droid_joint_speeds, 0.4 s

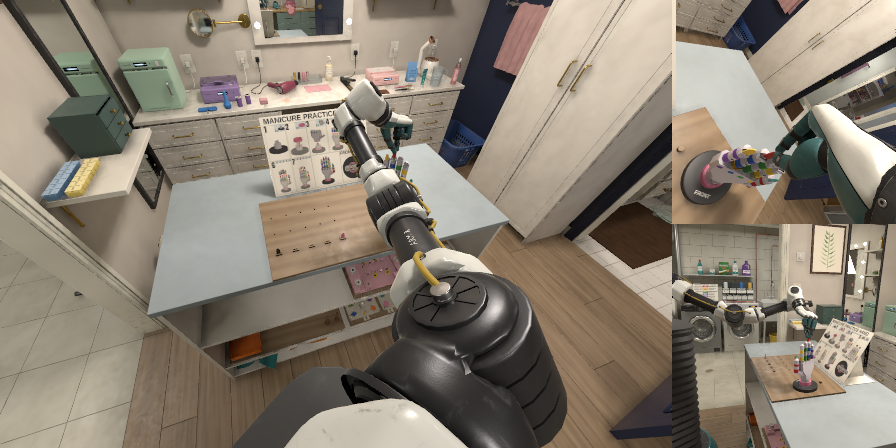R joints 49 45 52 -18 -95 55, 394 -733 263, -25 -14 -96, -9 -98 17, 0, tips 16 39 124, 17 51 125, 7 45 63, -10 43 56, -22 42 51. Torso joints 375. Base. Head -48 46. Camera 56 -66 677, 45 -51 -73, -74 -67 1

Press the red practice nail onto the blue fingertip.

[-0.04, 0.00, 0.00, 0.02, 0.02, 0.03, 1.00, 0.000, 0.000, 0.000, 0.000, 0.000, 0.000, 0.000, 0.000, 0.000, 0.000, 0.000, 0.000, 0.000, 0.000, 0.000, 0.000, 0.000, 0.000, 0.000, 0.00, 0.00]
